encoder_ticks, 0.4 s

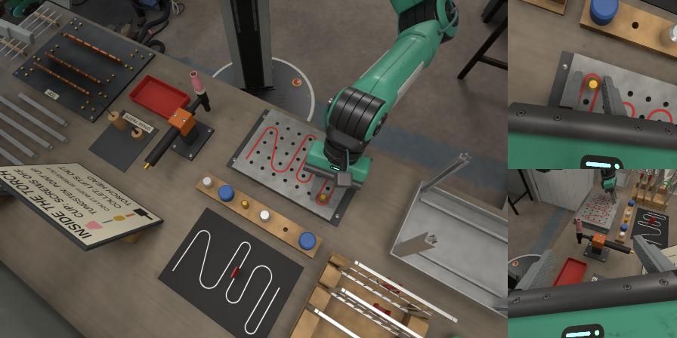R joints 7 57 22 126 -63 82 -49, 429 -307 1131, 24 85 -46, 96 -15 22, 110. L joints 45 29 -44 92 -136 82 15, 696 166 855, 38 -19 -90, -44 -90 0, 28. Torso joints 632. Camera 878 67 1454, -39 -7 -92, 3 100 -9
2131,2702,2297,3483,1336,2978,1494,110,2560,2375,1545,3095,501,2983,2213,28,632

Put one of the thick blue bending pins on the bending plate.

2131,2702,2297,3483,1336,2978,1494,110,2561,2370,1558,3101,499,3000,2211,29,633
